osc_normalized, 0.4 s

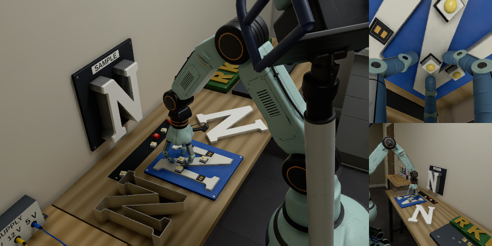R 402 -117 886, 2 1 -100, -12 99 1, 42, tips 0 -29 146, 25 14 147, -26 15 147. Base. Camera -49 793 1798, 34 -72 -60, -92 -39 -5

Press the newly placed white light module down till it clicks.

[-0.011, 0.108, 0.104, -0.017, 0.023, 0.000, 0.41, 0.000, 0.000, 0.000, 0.000, 0.000, 0.000, 0.000, 0.000, 0.000, 0.000, 0.000, 0.000]
